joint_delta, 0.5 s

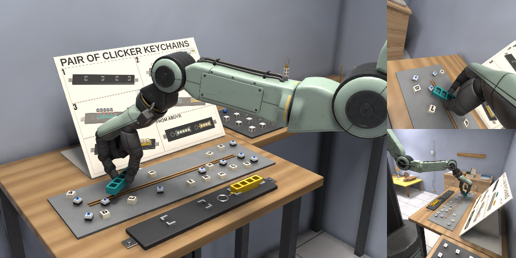R joints -32 23 74 2 -60 -4, 624 367 55, 1 0 -100, 82 58 0, 7, tips 20 37 149, 21 73 150, 9 54 76, -14 51 68. Torso joints 727. Base. Camera -148 647 486, 80 -47 -38, -51 -86 0

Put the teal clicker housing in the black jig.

R569469547747372064493t501512496i502489496m500500500r500500501 B500500500
